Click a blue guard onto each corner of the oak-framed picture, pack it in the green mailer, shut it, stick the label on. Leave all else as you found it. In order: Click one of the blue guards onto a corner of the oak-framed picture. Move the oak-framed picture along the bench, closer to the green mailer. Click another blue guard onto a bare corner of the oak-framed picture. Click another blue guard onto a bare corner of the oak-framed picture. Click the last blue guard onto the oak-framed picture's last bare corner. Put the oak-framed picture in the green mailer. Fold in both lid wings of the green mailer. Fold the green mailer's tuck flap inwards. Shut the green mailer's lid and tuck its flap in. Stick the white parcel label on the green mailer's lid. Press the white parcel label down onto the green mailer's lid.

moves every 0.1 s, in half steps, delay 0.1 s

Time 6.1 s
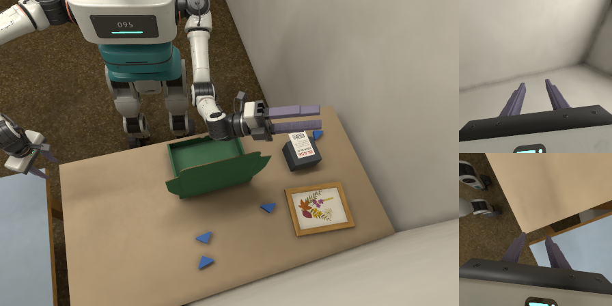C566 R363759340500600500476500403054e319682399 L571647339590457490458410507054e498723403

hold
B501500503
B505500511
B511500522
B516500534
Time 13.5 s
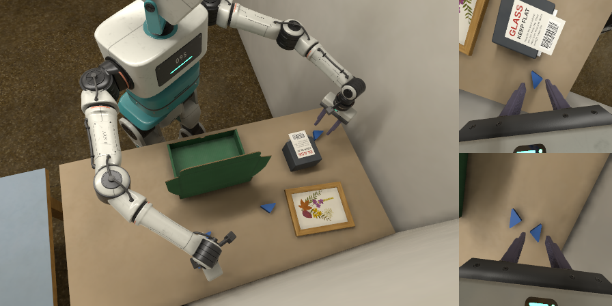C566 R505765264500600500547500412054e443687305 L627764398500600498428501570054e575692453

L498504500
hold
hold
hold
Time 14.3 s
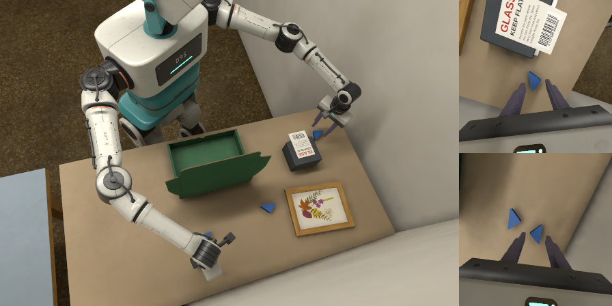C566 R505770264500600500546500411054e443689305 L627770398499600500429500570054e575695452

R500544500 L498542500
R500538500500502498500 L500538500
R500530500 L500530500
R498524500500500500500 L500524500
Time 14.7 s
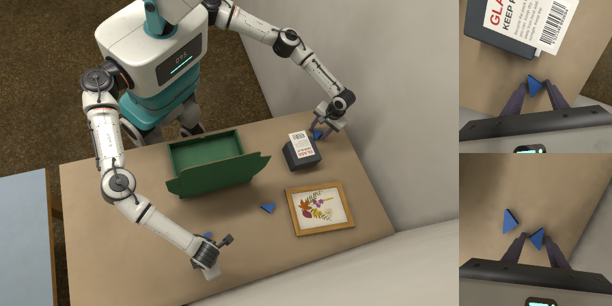C566 R505779264500600500545500411054e445694305 L626779398499600500428500569054e573700450

R500516500 L500516500
hold
hold
R500504500 L500504500
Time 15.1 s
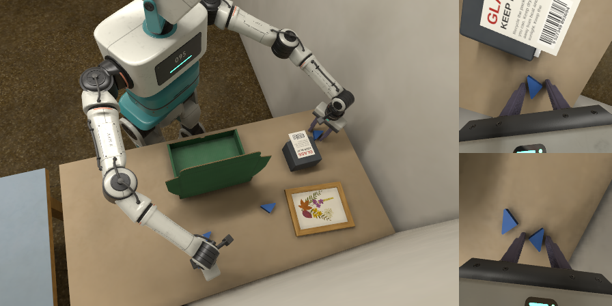C566 R505780264500600500545500411054e446695306 L626780398500600500428500570053e573700449

R500494502 L502494500
R502482502500498500500 L502482500
R502474500 L500474502
R500484500 Le503484508
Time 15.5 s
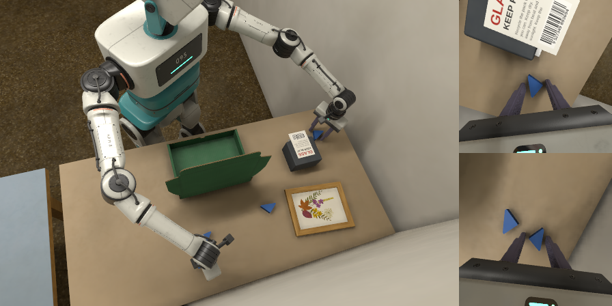C566 R505777264500600500546500411054e444694305 L626777398500600500428500570054e573700450

R500496500 L500496500
hold
hold
R500500500500500500466 L500500500500502500466
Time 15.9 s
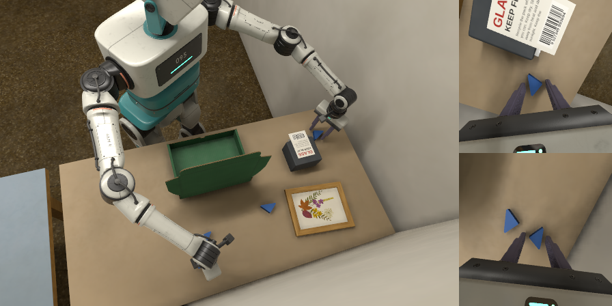C566 R505776264500600500546500411054e444693305 L626776398500600500428500570054e574698451

R500500500
hold
hold
hold
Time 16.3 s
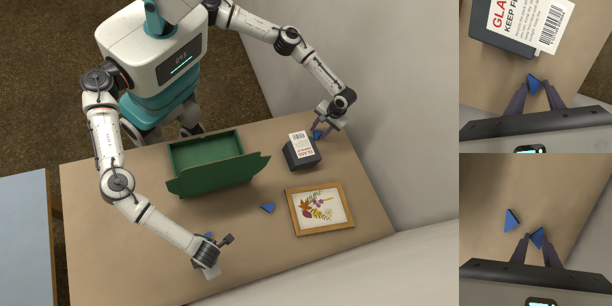C566 R505776264500600500546500411033e444693305 L626776398500600500429500570035e574698451

hold
R500496500 L500496500
R500480500 L500478500
R500460502 L500458502500498500500
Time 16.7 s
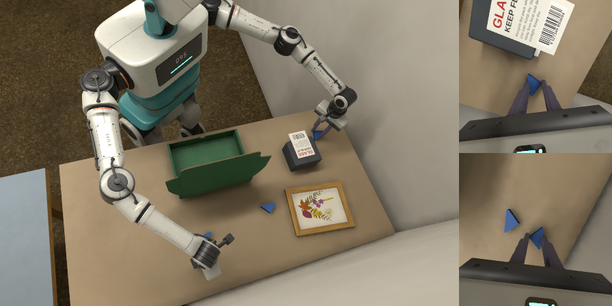C566 R505776264500600500546500411033e444693305 L626775398500600500429500570033e574698451

R495446510 L499442510500492500500
R490442523 L497434522500484500500
R481452547 L493440546500462500500
R469468570e433470490 L490448567500440500500
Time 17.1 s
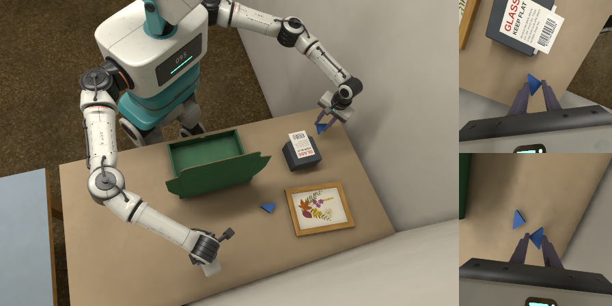C566 R504764268500600500546500411033e439687304 L626763401500600500422500563033e576692456

R465478582 L489452575500430502500
R467482580 L489456575500428502500
R474488562 L489460573502430502500e497480576
R483492545 L489460571502434502500
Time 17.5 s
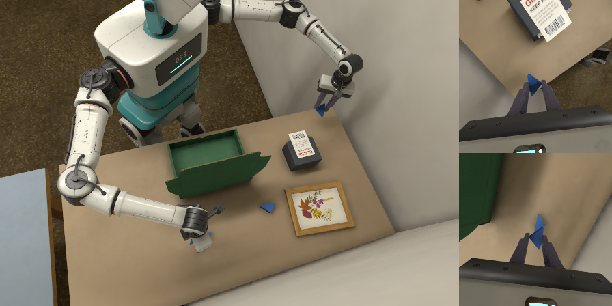C566 R496759284500600499546499411033e425682302 L624752418501600500401501515033e578688475

R492496524 L490468559500448502500
R497500508 L493478544500466502500
L497488522502484500500
hold
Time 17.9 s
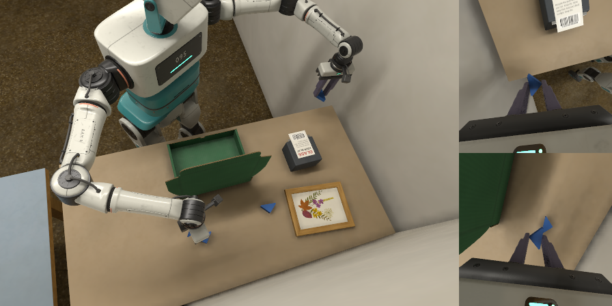C566 R495758289500600500546500411033e421681302 L622746430500600500402500481033e576685488

L500500500500500500500
hold
B500500499
B500500494
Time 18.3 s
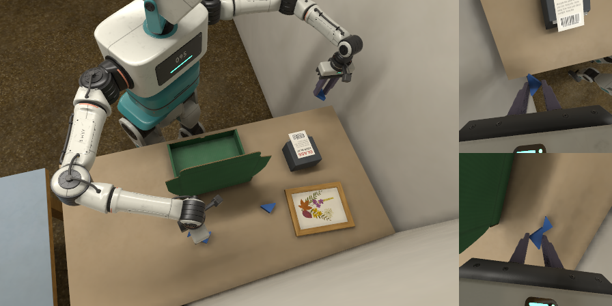C566 R495758289500600500546500411033e422681302 L622746430500600500402500480033e576685489

B500500485
B500500474
R498500498 L500498498 B500500463
R496500498 L500498496 B500500453
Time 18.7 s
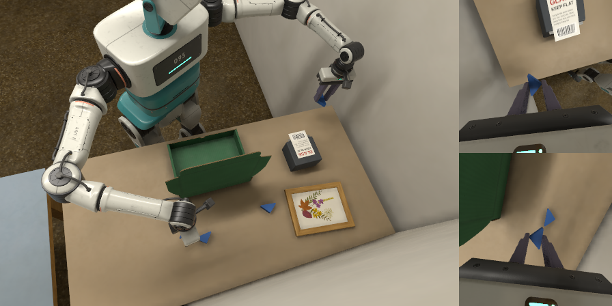C566 R486758287500600500541500409033e416681303 L621746420500600500401500486033e578685483

B500500444
L498500498 B500500437
B500500431
B500500427
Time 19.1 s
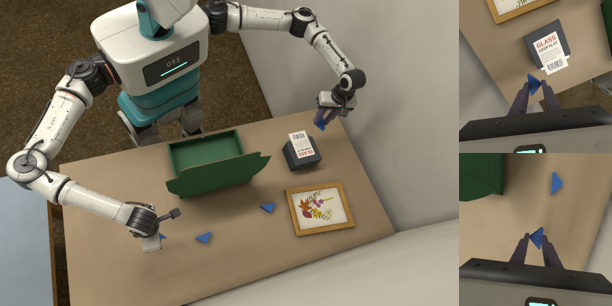C566 R459758282500600500524500403033e394681311 L616746389500600500400500504033e585685461

R498500500 L500500498 B500500424
B500500423
B500500423
B500500425
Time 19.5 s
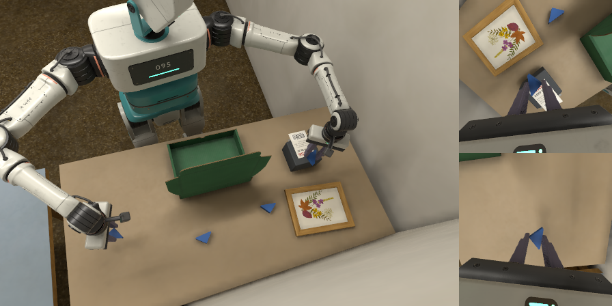C566 R423758285500600500501500400033e367681328 L601746352500600500404500527033e587685429

B500500429
B500500434
B500500440
R502500500 B500500448
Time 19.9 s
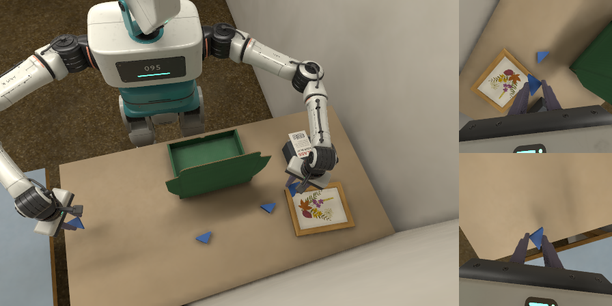C566 R392758294500600500479500402033e346681349 L580746322500600500412500547033e583685400

L502500502 B500500458
B500500468
B500500478
R502500500 L502500502 B500500489
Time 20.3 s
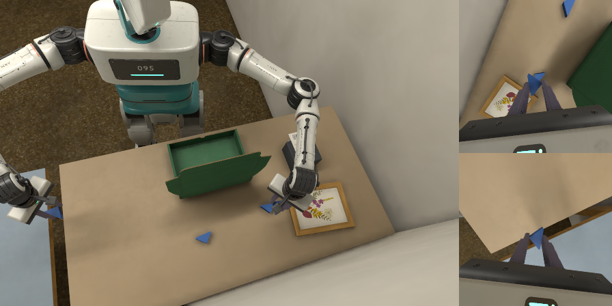C566 R376758302500600500468500405033e336681364 L566746307500600500418500558033e577685383

R502500498
hold
hold
R500500500 L500500500
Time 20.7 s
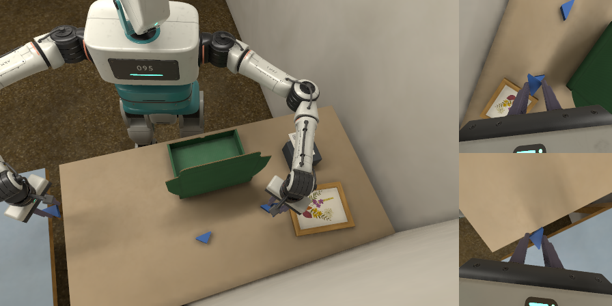C566 R375758303500600500467500406033e335681366 L565746307500600500419500558033e577685380

hold
hold
L511506515
L524514532
L539522547
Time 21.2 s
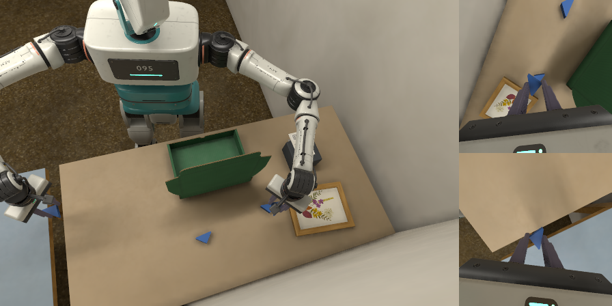C566 R375758303500600500467500406033e335681366 L567747309500600500419500558033e577685382

L548528559
L552532563
L552536563
L548540559502502500500
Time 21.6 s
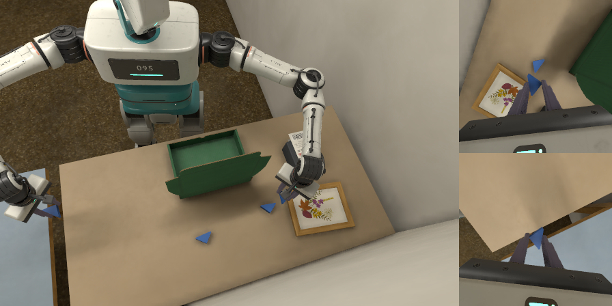C566 R375758303500600500467500406033e335681366 L577753321500600499419500558033e584687395

L539546551
L522542529
L507532508
L502520500
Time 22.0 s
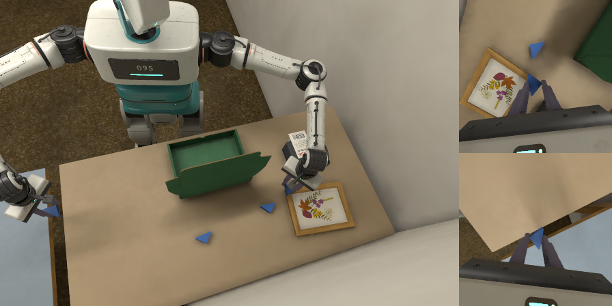C566 R375758303500600500467500406033e335681366 L584762330500600500419500559033e588689405

L500510500
L500504500
hold
hold
L504520502498498500500
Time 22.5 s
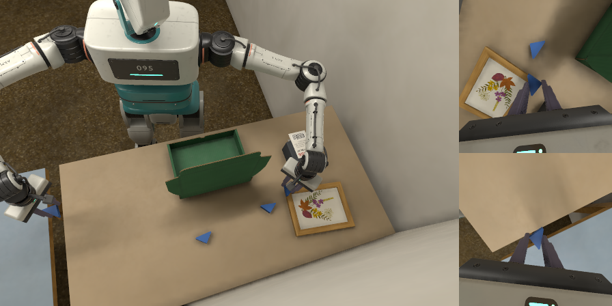C566 R375758303500600500467500406033e335681366 L584764330500600500419500559033e587690405

L508540505498496500500
L508542505500496500500
L508534503
L508524497
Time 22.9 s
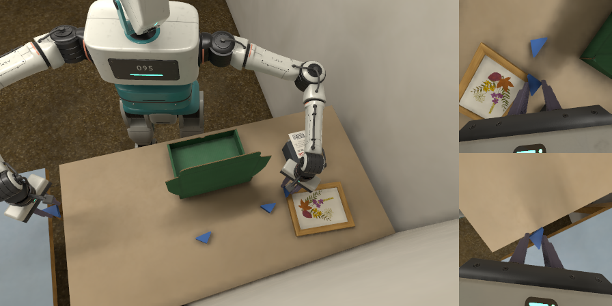C566 R375758303500600500467500406033e335681366 L585771331500600500418500557033e587691405

L510516493
L506516494
L502520498
L502524500
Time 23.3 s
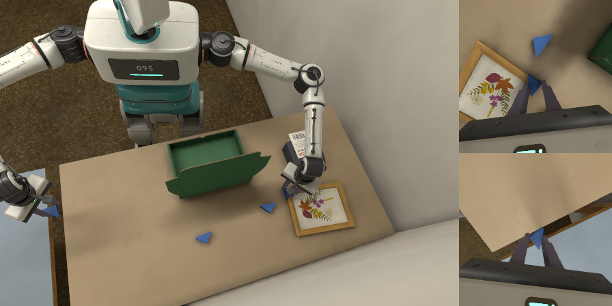C566 R375758303500600500467500406033e335681366 L587775330500600500418500557033e587692403

L502532500
L502534500
L502532500
L502518500
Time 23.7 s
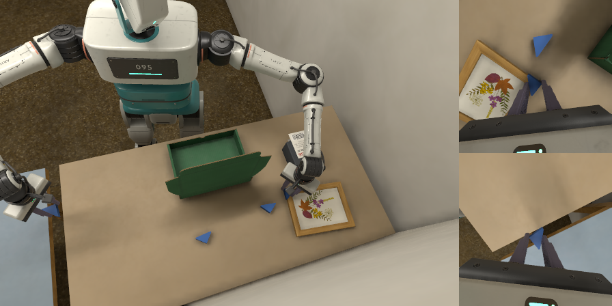C566 R375758303500600500467500406033e335681366 L587776330500600499418500557033e587693403

L502506500
L502496500
L502488500
L500486500
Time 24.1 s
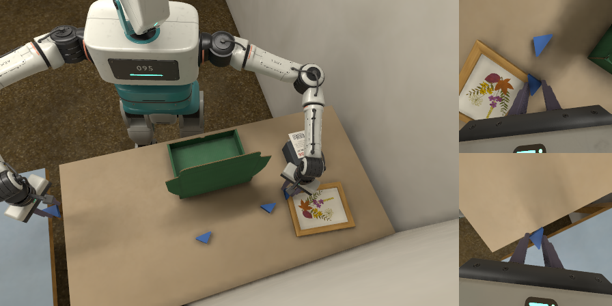C566 R375758303500600500467500406033e335682366 L587776330500600500418500557032e587693404

L500490498
hold
hold
L502504500e502492502
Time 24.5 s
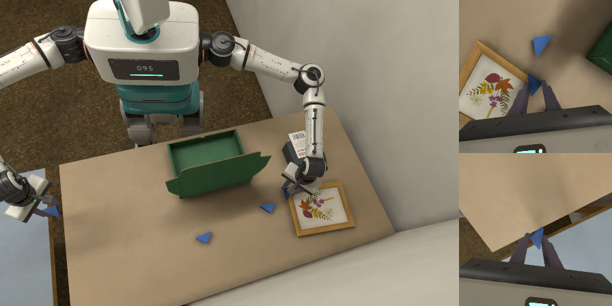C566 R375758303500600500467500406033e335681366 L587774330499600501418498557032e587692403

L502512500
L500508500
hold
hold
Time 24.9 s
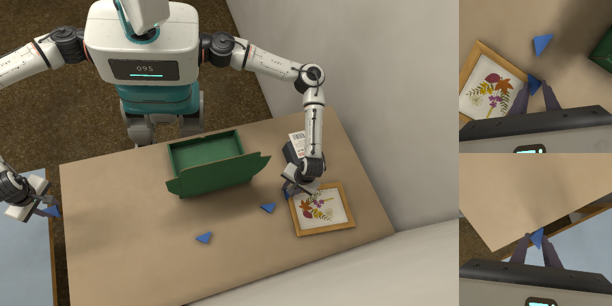C566 R375758303500600500467500406033e335682366 L587776330500600500418500557032e587692403

L500502502500500500522
hold
hold
hold
hold
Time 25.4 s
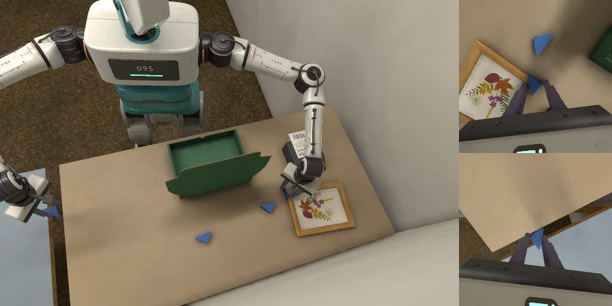C566 R375758303500600500467500406033e335682366 L587776330500600500418500557054e587692403

hold
L500496498
L500476498
L502452500
L520438505500512500500
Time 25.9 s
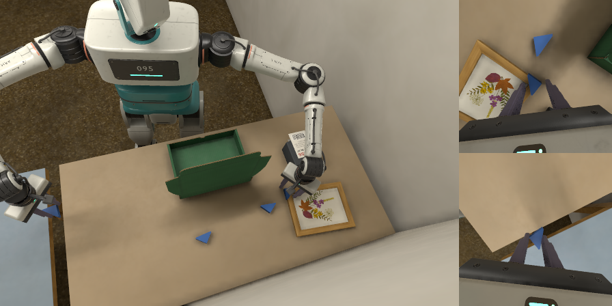C566 R375758303500600500467500406033e335682366 L587774330500600500418500557054e587691404

L542436507500526500500
L571454511502548500500
L591474514502566500500
L597490516500572500500
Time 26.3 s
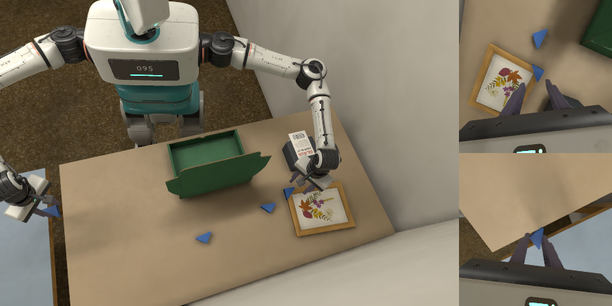C566 R375758303500600500467500406033e335682366 L596761331500600500431500573054e588689406

L591500516498570500500
L559516510500556498500
L526530504500538498500
L506526500500518498500
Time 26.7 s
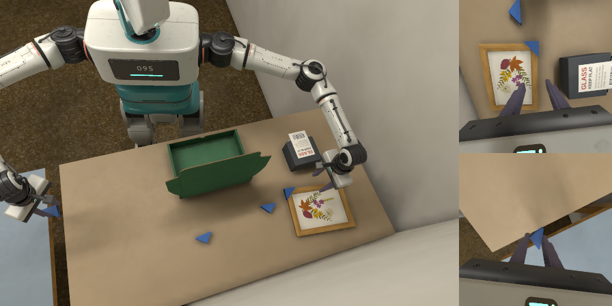C566 R375758303500600500467500406033e335682366 L614761335499600500474500597054e587689404

L502512500
L500504500
L500504498
hold
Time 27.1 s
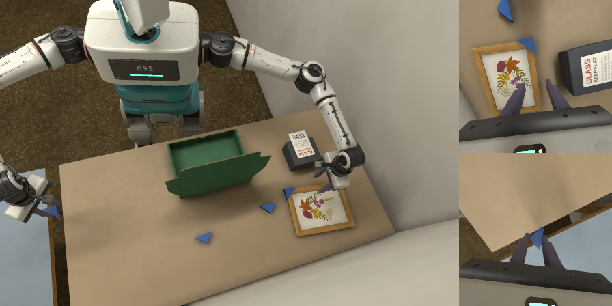C566 R375758303500600500467500406033e335682366 L615765335500600500482500598054e587690404

hold
hold
L502520498500502500484
L504542496
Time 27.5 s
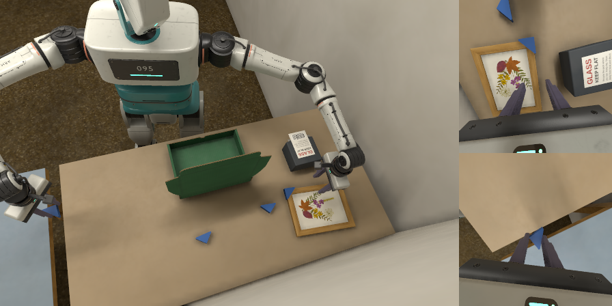C566 R375758303500600500467500406033e335682366 L615766334500600500482500598054e587690404

L504550496
L502544498e497506488
L500534498
L500524498
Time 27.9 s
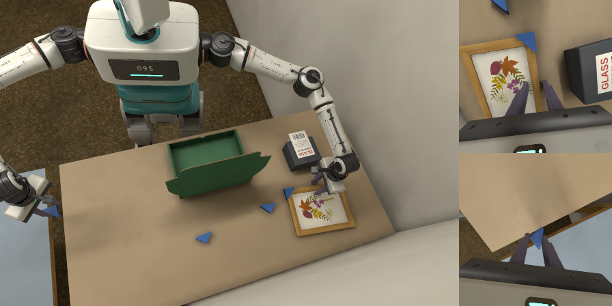C566 R375758303500600500467500406033e335682366 L616776334500600500482500598038e586693401

L500516500
hold
hold
L502504500500502500500
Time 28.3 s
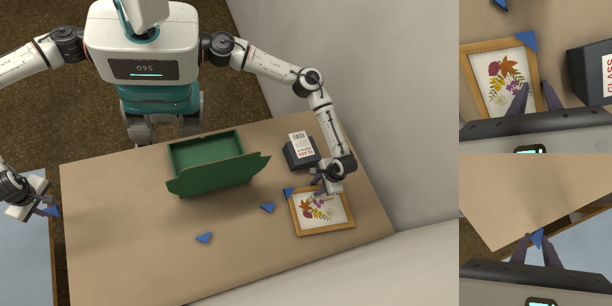C566 R375758303500600500467500406033e335682366 L616778334500600500482500598038e586693400

hold
hold
L500504502502500500471
hold
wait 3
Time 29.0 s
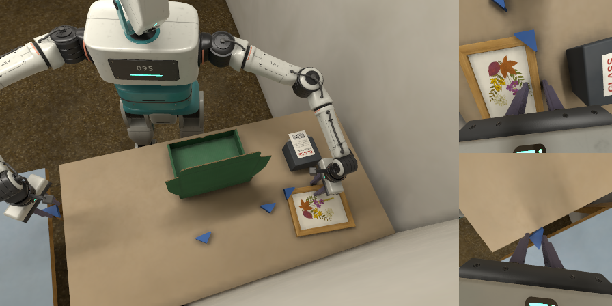C566 R375758303500600500467500406033e335682366 L616778334500600500483500599038e586693400

hold
L500504500500500500500
hold
L500504500
hold
L500502500
L500490500
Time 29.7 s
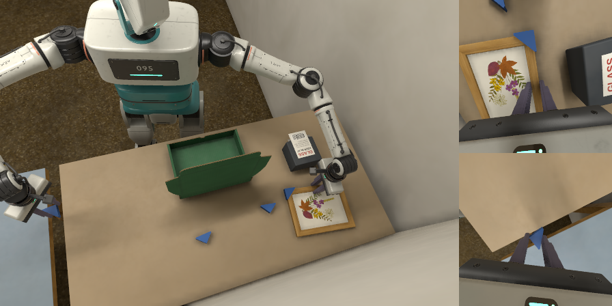C566 R375758303500600500467500406033e335682366 L616778334500600500483500599022e586693400

L500472500
L500452498
L500440498
L500440498
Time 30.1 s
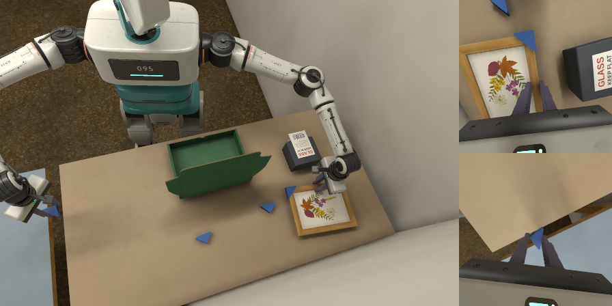C566 R375758303500600500467500406033e335682366 L616771334500600501483499599022e586692401

L500450498
L500470500
hold
hold
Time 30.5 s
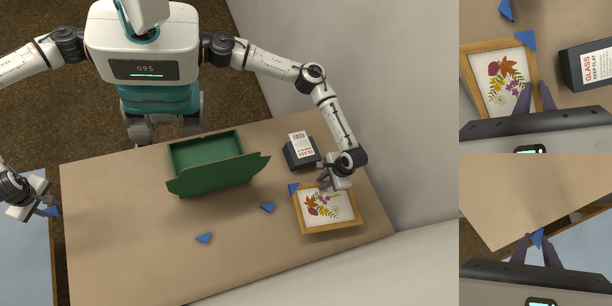C566 R375758303500600500467500406033e335682366 L616763334500600501483499599022e587690402

hold
L483478491496500500500
L465454482
L450434473
L438424468498498500500
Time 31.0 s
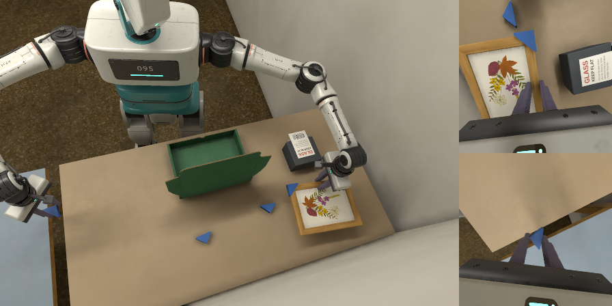C566 R375758303500600500467500406033e335682366 L612758332500600500483500599022e587689403

L432418466
L430420467e492478473
L424428467498498502500e490476471
L416436465e486476463
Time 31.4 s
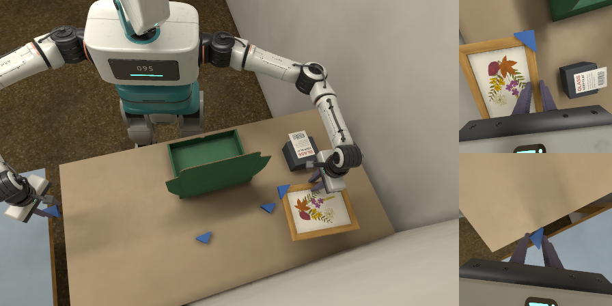C566 R375758303500600500467500406033e335681366 L598741325501600500482500598022e586685398

L408450466
L402460466498500500500
L400472466498498500500
L398480467
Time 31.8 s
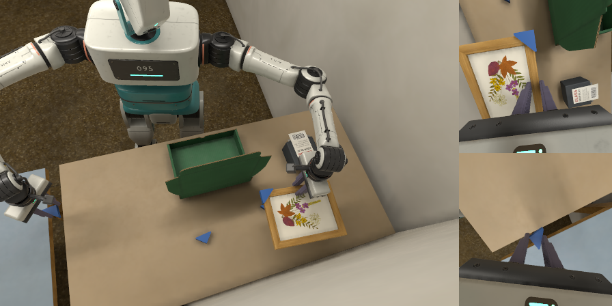C566 R375758303500600500467500406033e335682366 L578730318500600500481500598022e582681390

L396488469
L394490469498500502500
L394494469498498502500e467490454
L394500469e463488454
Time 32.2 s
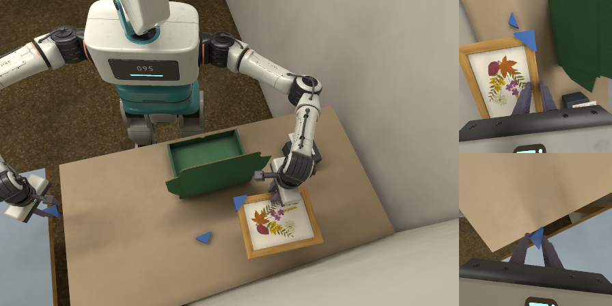C566 R375758303500600500467500406033e335682366 L555727311500600500479500598022e576680380

L394502469498498500500
L394504469
L396506471
L396510471496498502500
